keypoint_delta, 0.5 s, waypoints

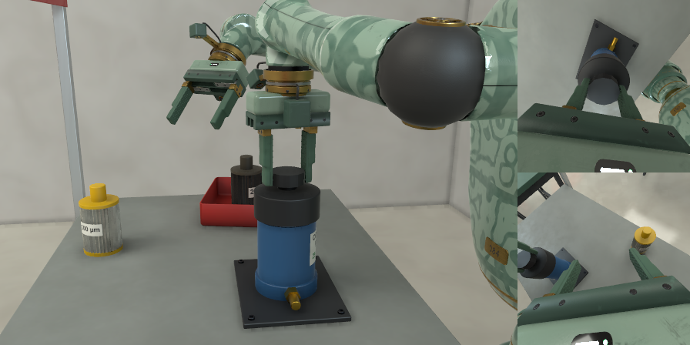R -114 146 879, -39 68 -62, -85 0 53, 88. L 40 201 702, 0 100 -1, 95 1 31, 50. Base. Camera 386, 0 27 96, 100 1 0

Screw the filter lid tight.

R500500500 L499501501477498438525501559
